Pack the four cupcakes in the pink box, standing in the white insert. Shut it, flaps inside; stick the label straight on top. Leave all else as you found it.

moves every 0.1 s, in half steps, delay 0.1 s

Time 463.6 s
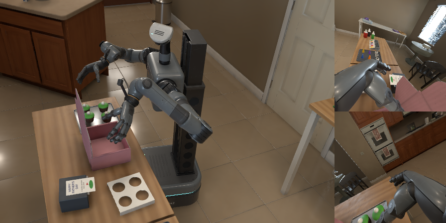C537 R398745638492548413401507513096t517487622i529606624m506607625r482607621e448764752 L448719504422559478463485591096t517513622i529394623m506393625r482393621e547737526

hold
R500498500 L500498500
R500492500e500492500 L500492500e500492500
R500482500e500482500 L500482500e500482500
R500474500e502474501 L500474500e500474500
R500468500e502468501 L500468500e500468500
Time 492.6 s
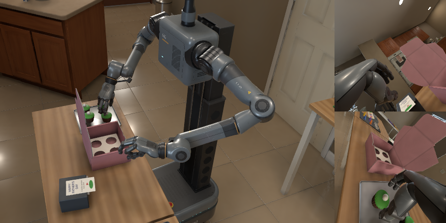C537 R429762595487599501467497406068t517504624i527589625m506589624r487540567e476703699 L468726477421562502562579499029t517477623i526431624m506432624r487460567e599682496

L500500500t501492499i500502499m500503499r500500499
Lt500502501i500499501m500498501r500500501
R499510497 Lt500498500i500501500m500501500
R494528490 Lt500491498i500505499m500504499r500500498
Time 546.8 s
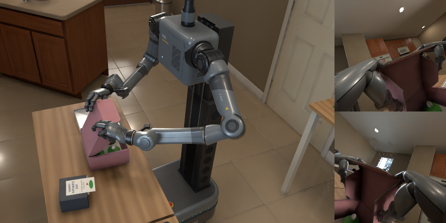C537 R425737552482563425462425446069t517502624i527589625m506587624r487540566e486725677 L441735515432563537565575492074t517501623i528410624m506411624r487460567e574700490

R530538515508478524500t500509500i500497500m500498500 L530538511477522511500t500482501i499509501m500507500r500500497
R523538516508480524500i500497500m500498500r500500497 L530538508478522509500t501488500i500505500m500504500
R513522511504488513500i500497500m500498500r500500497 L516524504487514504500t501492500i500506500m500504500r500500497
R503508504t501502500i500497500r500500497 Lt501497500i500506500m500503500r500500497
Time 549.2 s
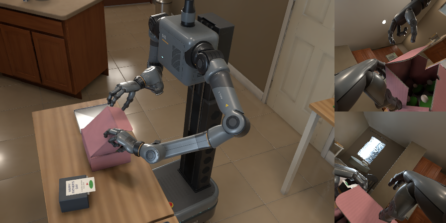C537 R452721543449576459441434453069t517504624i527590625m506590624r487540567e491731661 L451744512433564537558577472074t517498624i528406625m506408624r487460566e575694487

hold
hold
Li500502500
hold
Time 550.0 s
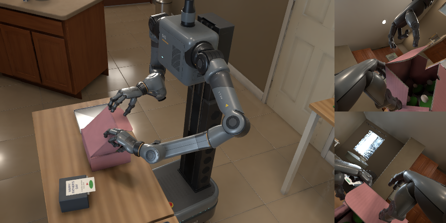C537 R453726540447577463437436456069t517504624i527590625m506590624r487540567e495733655 L451744512433564537558577472074t517498624i528407625m506408624r487460566e575694487

R492524494 Li500502500
R488524496
R488524496 L496498498
R493516496 L481486484498502499500
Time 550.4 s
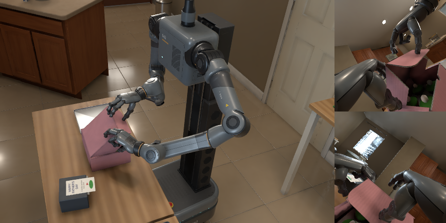C537 R451731539447577463437436456069t517504624i527590625m506590624r487540567e494733655 L451744512433564537558577472074t517498624i528408625m506408624r487460566e574694487

Rt499500500 L462476470496506496500
R498502499 L444480474493516492500
L436488486490524488500
R497502501 L433492491487526487500
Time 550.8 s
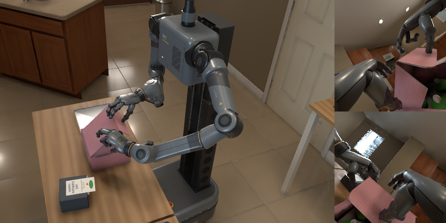C537 R451732539447577463437436456069t516504624i527590625m506590624r487540567e494733655 L440741508441569541558572462073t517498624i528408625m506408624r487460566e560689480

R497502501 L434496494485526486500
R497502501 L435496496487528487500
L436496499487526487500
R498502499t500499500 L434504512488522487500
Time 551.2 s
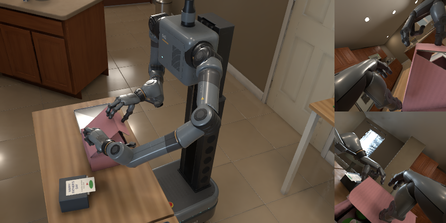C537 R451732539447577463437436456069t517504624i527590625m506590624r487540567e493733655 L427741508458579544555561443073t517498624i528408625m506408624r487460566e538683478

L434516525491518491500
R497502501 L442528540494510495500
R497504501 L456536547
R496506498 L481536533
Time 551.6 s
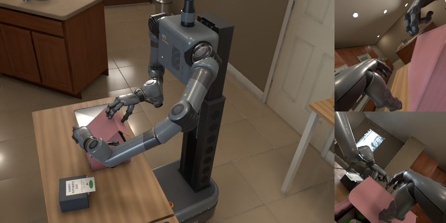C537 R450733539447577463437436456070t517503624i527590625m506590624r487540567e493733655 L414747516466583544552556435073t517498624i528408625m506408624r487460566e521686484

R493510496499500502500 L502532514
R489512495498500504500 L505518503
R489512495
R489510495497500501500t500501500
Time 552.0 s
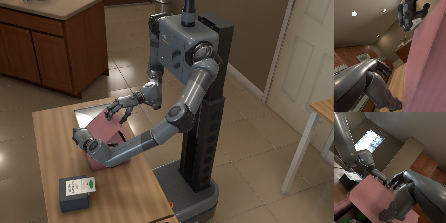C537 R449735538446576463438435456070t516503624i527590625m506590624r487540567e492733655 L415751518465583543552556435073t517498624i528408625m506408624r487460567e520688485

R488512496497500501500
R490512497498500504500
R491510496
hold
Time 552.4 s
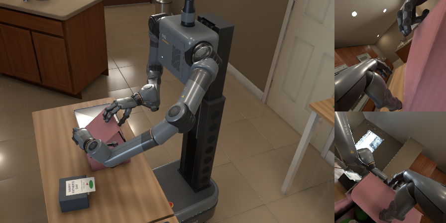C537 R447737537445575462439433457069t517504624i527590625m506590624r487540567e491733655 L415751518465583543552556435073t517498624i528408625m506408624r487460567e520688485

hold
R498502499
hold
R498504499t501500500
R500518500503500495500
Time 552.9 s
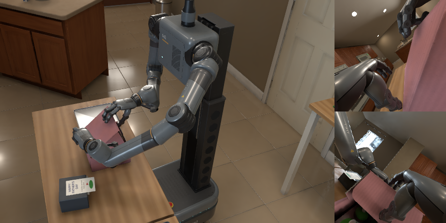C537 R446738537445575462439433457069t517504624i527590625m506590624r487540567e491733654 L415751518465583543552556435073t517498624i528408625m506408624r487460567e520688485

R500536500508500488500
R501544498510500485500e504500493
R499546497513500482500e501500489
R496548496515500479500t500501500e502502483
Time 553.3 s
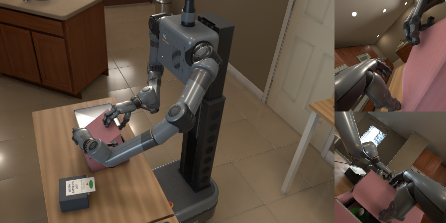C537 R447746537453582468432443453071t517502623i527590625m506590624r487540565e492733653 L414750517465583543552556435074t513498624i528408625m506408624r487460567e520688485

R496546496515498479500e494502486 L502502501t504499500i500502500m500503500
R508528506506496487500e491498509 L506488483t504493500i499507500m500509500
R521524520499494497500r500500504 L508472462t504489500i499511500m500512500
R526524524496492504500t499502500 L510464449502496501500t501489500i499511500m500512500
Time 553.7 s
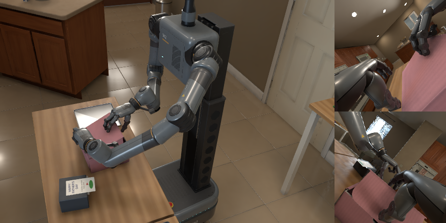C537 R449750539461588472429452448071t517503623i528591624m506590624r487542566e491732654 L416748513465583543552556435060t517492624i527415625m506416624r487460567e521686484

R528528525494494508500t499501500 L512466448503492504500t500489500i499511500m500512500
R524544519493496505500r500498502 L517478453503484508500t500490500i499512500m500512500
R518562513495498502500i499493501m500495500 L520490456504474511500t500491500i499506500m500505500
R511576510498500499500t500499500i499491501m500493500 L521502459504470511500t500492500i499506500m500504500
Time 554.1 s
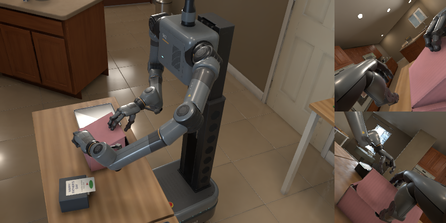C537 R454751542454582466436443449079t516504623i529600623m506599624r487542570e492731660 L419742503455580540556560443034t517480624i526429625m506430624r487460567e531685480

R507584508499498497500i499485502m500488500r500497498 L517510462503468513500t500496499i500505499m500503499
R496504496500500500500t500496500i498482503m500485501r500496496 L490504502501506498500t501488497i499510498m500509498r500500497
R496494496i498477504m500480501r500495495 L482500518t502479494i499513497m500512496
R493500496i498478503m500483500r500499497 Lt502480494i499510497m500510497r500500497
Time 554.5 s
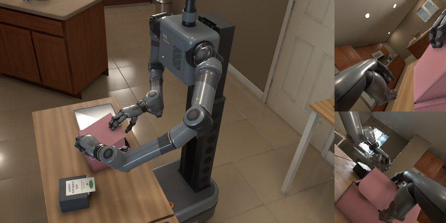C537 R453752541450580466437440451074t516500623i528591625m506591625r487539568e493732660 L419742501452579539557561446012t518467621i525438623m506438622r487460564e533686480

Rm500501500r500501499 Lt501486496r500500497
Rm500506500 Lt501493498r500500497
Ri500498500r500502500 Lt498519506i501489503m500489504r500500504
Rt501502500i500500501m500503500r500501500
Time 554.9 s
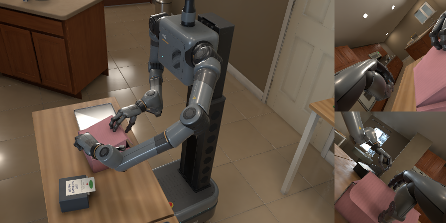C537 R453752542452580466437441450072t516499623i527584625m506592624r487540567e492731660 L420742501453579539557561445000t518458619i525441622m506441622r487460562e533686480

Ri500502500
Rt501502501i500503500
Ri500504499
Ri500505499 L498500504498500499500t500502500i500498500m500498500
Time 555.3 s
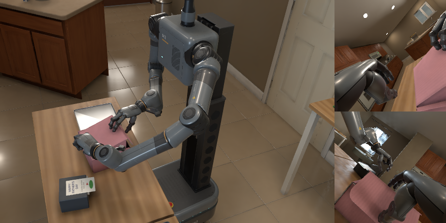C537 R453752542452581466436441450074t517500624i527587625m506593624r487540567e492731660 L419742501453579539557561445026t516474624i525432625m506432625r487460567e533686480

Rt500502500i501505499 L491502513497500496500t500507500i501492500m500492500
L484506523497502496500t500513500i501487500m500487500
Ri500502500 L481506529497504496500t500517500i502484500m500484500
L481506529497502496500t500517500i502484500m500484500
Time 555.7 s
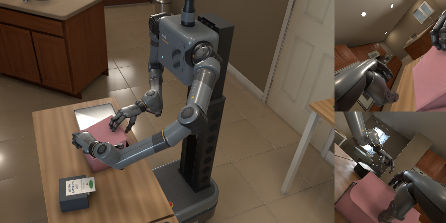C537 R453752542452581466436441450076t517500624i528592625m506593624r487540567e492731660 L417743505456581538558558443050t516486624i527420625m506420625r487460567e530685481

L482506527498502495500i501489500m500489500
L482506527498504495500
L482506527497502496500
L481506529497502496500
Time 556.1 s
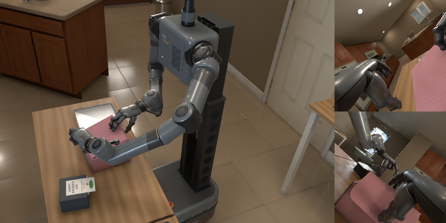C537 R453752542452581466436441450076t517500624i528593625m506593624r487540567e492731660 L413745511459583538559555441072t516497624i528409625m506409625r487460567e525685482

L481506529497504496500
R500496500500498500500 L482506527497504496500
R503482499497494501500 L483506525497502496500
R503470499495492502500 L482508527497502496500
